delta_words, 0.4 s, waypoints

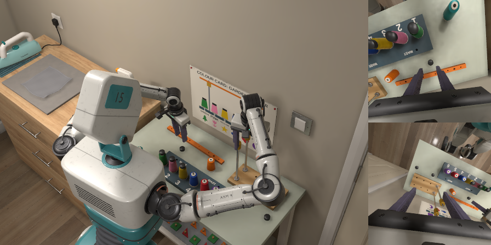R 177 1227 1072, 4 100 8, -90 0 44, 90. L -97 1451 1371, 6 100 5, -62 0 78, 44. Base. Camera 1554, -4 70 71, 100 6 0

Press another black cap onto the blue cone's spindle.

R right 0 L down 15 away 7 tipaway 0
